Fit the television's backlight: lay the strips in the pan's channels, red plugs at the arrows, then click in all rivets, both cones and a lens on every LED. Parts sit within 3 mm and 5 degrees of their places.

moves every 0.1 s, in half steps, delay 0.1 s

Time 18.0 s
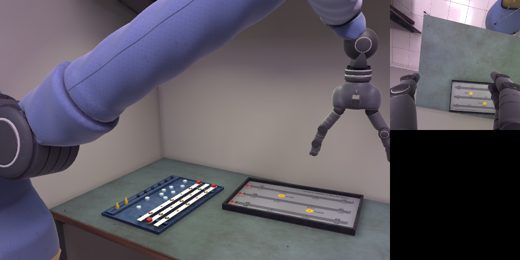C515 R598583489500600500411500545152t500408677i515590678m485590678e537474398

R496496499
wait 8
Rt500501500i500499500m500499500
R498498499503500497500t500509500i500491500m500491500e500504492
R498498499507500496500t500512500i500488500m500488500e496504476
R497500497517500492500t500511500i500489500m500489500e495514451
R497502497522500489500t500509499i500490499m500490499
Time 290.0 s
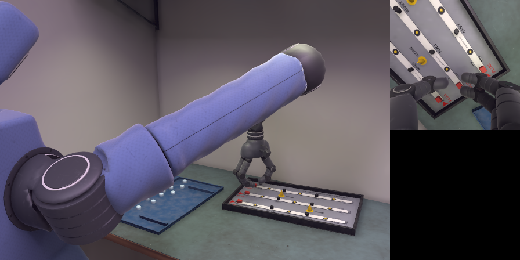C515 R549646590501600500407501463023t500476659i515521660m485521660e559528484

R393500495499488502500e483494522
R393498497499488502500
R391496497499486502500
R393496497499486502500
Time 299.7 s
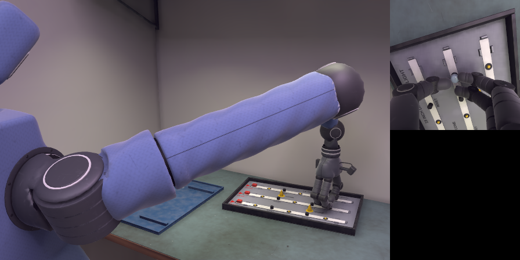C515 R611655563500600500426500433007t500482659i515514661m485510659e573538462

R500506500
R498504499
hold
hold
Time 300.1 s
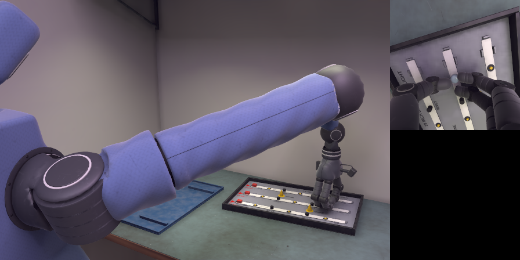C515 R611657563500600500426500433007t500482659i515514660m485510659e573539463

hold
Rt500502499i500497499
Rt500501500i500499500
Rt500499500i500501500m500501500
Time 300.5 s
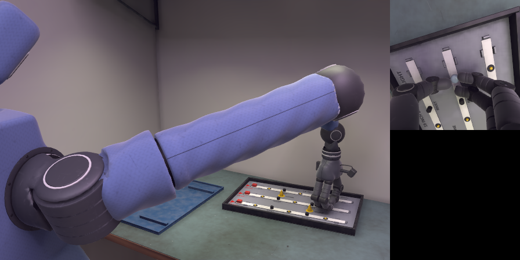C515 R611657562500600500426500433007t500482659i515514660m485510659e573539463

Rt500497500i500502500m500503500
Rt500496500i500504500m500504500
Rt500496500i500504500m500506500
R496496499t500499500m500506501
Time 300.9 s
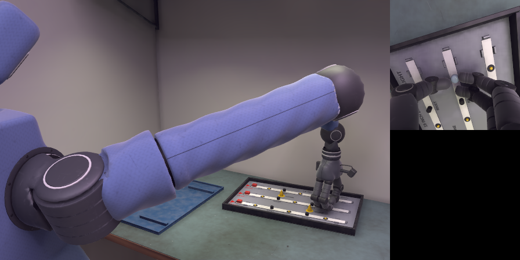C515 R611657562500600500426500433012t500480659i515516660m485512659e573539463

Rm500505501
Ri500501500
R498486499
R497478495t500501499
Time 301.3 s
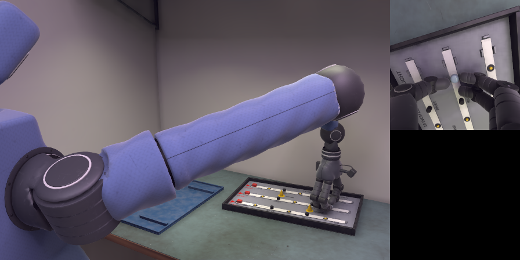C515 R611657562500600500426500433017t500479659i515518660m485518660e573539463

R492480485m500501500
R488490476
R492508483
R498524493
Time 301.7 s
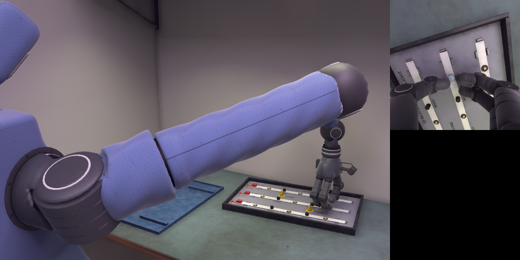C515 R610655560500600500426500433017t500479658i515519660m485519660e574537459

R500530500
R498530499t500499503
R497528497
Rt500497507
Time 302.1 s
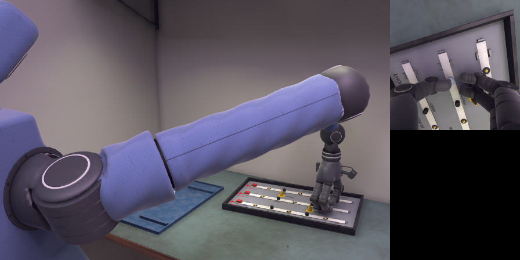C515 R610657560501600501426501433014t500482653i515519660m485519660e574539459

Rt500496508
Rt500495509
R493522494t500491511i500503500m500503500
R493510494t500489512
R493496494t500488513e495496511
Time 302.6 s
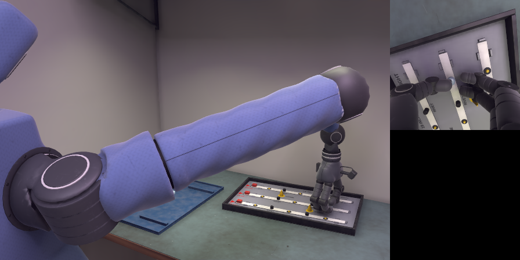C515 R610657560501600501426502433015t500483653i515520660m485520660e574539459

R495478496t500487512i500501500m500501500
R494460500t500487510
R475456510
R449458521498502499500t500503496
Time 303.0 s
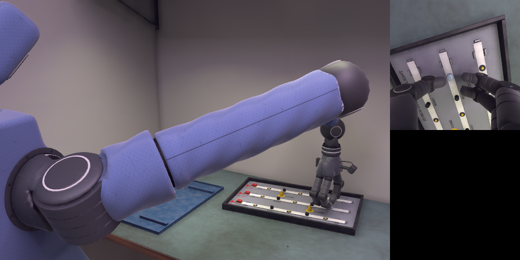C515 R610653560500600500426501433028t500471665i515522660m485522660e573536459

R422468534498504499500t500507493
R407482543500506500500t500507493
R402494546500506500500t500504496e482494541
R404496546499508502500
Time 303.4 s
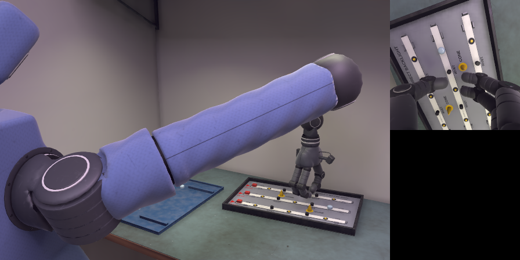C515 R592647568501600500424501435024t500475660i515522660m485522660e571533462

R402496546499510502500
R403498544500510500500
R402496546500510500500
R402496546500512500500e475502551
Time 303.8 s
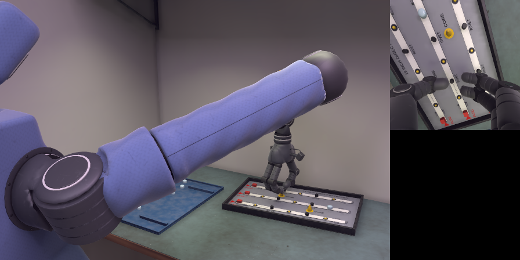C515 R571647579501600500419500441023t500476659i515522660m485522660e567532471

R400498547502510501500e473502553
R400496547502510501500e472506555
R402496546499510502500e470508556
R402496546499510502500e467510559
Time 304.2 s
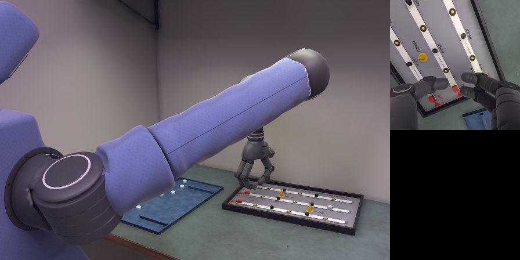C515 R553647588501600500415501447023t500476659i515522660m485522660e561531482

R402498546500512500500e465512559
R402496546502512501500e461506560
R402496546502510501500e457502559
R403498544500510500500e444486561
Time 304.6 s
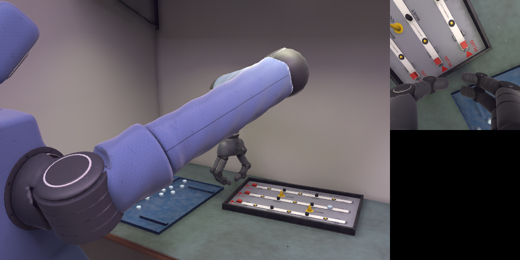C515 R529647600500600500410500456023t500476659i515522660m485522660e553531495

R402498546500510500500e439486564
R404496546500510500500e444500559
R402496546502510501500e446512562
R402500546502510501500e447516558
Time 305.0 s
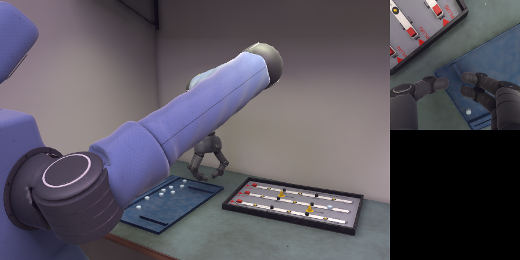C515 R507647611500600499407500463023t500476659i515522660m485522660e541529509

R405504544502508501500e442518561
R409510543500504500500e443522555
R426520534500502500500e452526547
R448530523e468528535
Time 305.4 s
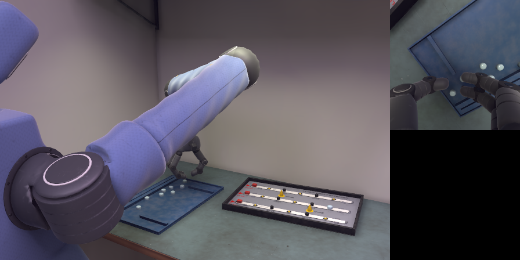C515 R487649621500600499405500467023t500476659i515522660m485522660e528531522

R474530511
R491524504
R499514498
hold
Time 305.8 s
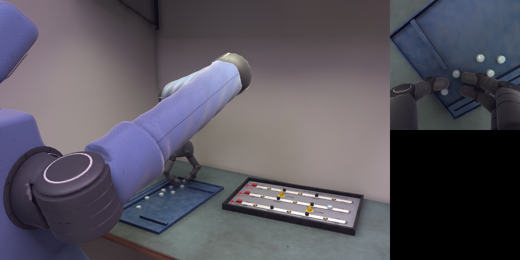C515 R483655623500600499405500468023t500476659i515522660m485522660e523535527

hold
hold
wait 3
R495504496
R493512494
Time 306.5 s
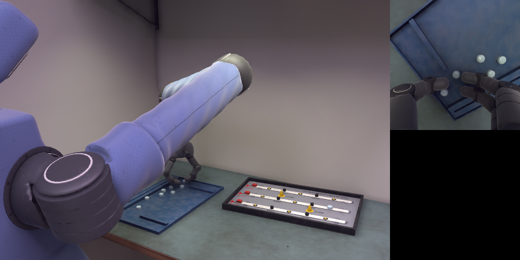C515 R483656623500600500405500468023t500476659i515522660m485522660e524536527

R495516495
R499514498
R498508499
hold
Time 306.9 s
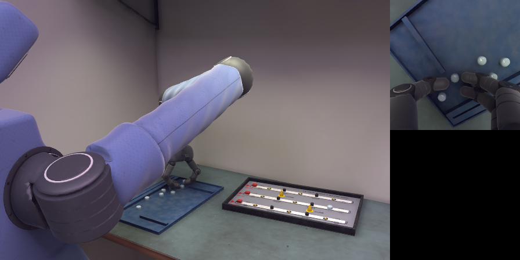C515 R482659622500600499405500468023t500476659i515522660m485522660e525538527

hold
R498496499
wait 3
Rt500504500i500495500m500495500
hold
Rt500504500i500495500m500495500
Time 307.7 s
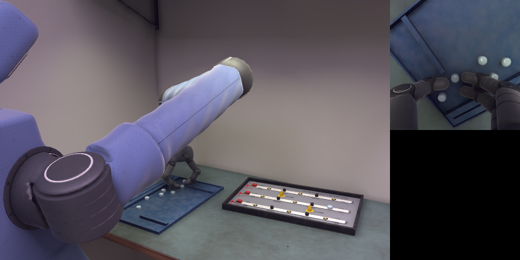C515 R482660623500600500405500468022t500477659i515521660m485521660e525538527

Rt500504500i500495500m500495500
Ri500495500m500495500
Rt500503500i500495500m500495500
Rt500504500i500495500m500495500
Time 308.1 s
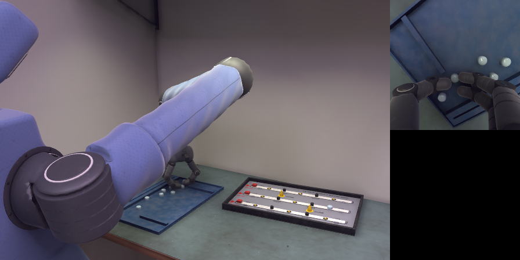C515 R482660623500600500405500468012t500481659i515516660m485516660e525538527

Rt500499499i500500499m500495500
Rt500499499m500495500
Rt500502498i500497498m500500499
Rt500503499m500501499
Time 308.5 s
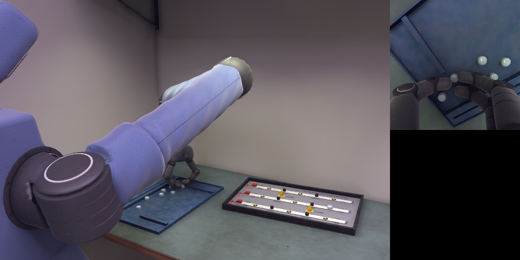C515 R482659623500600500405500468007t500482659i515514660m485509660e524538527

hold
Rt500503499
Ri500496499
R498490499
R498478499
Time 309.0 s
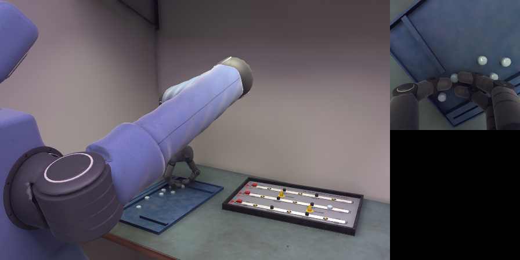C515 R482659623500600500405500468007t500482659i515514661m485510659e524538527

R505464495
R518452488
R541452480e524474471
R567460469e540478459
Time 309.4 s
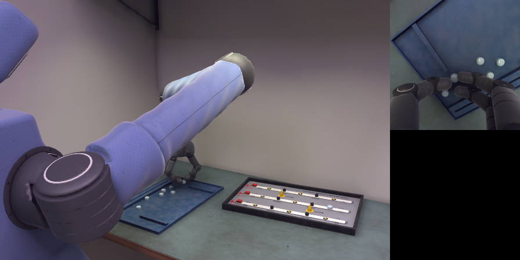C515 R485653622500600500405500468007t500482659i515514661m485510659e526534525

R585472461e551484452
R592484459e553492450
R592490459e551498450
R594494460e549500449
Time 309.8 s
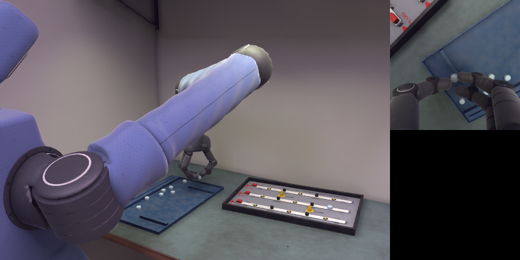C515 R502647614500600500405500468007t500482659i515514661m485510659e537530514

R595496458500498500500e549504451
R593496457e544502452
R593496457e540500453
R593496457
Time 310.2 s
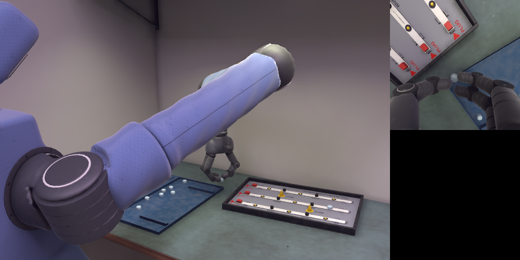C515 R523646605500600500406500467007t500482659i515514661m485510659e548529501

R592498459
R595498458498498499500
R595498458
R594496460e528504458
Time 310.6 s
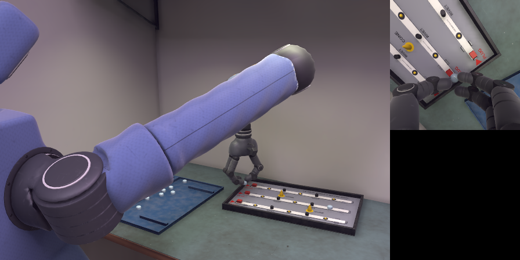C515 R545646595499600500406499466007t500482659i515514661m485510659e556529490

R594496460e523500461
R593496457
R590502459
R590508461
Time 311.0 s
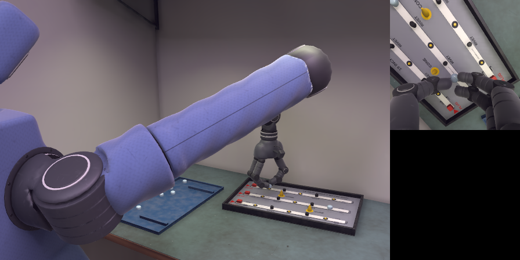C515 R566646586499600500406499466007t500482659i515514661m485510659e562529480

R578518466
R557528474501498498500e513522489
R533530484e507518498
R510526492
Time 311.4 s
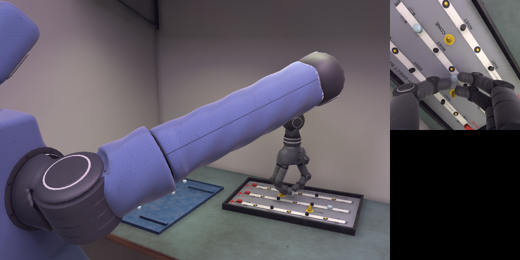C515 R583651578499600500406499465007t500482659i515514661m485510659e567533474

R499516498
R496504501
hold
R496496499
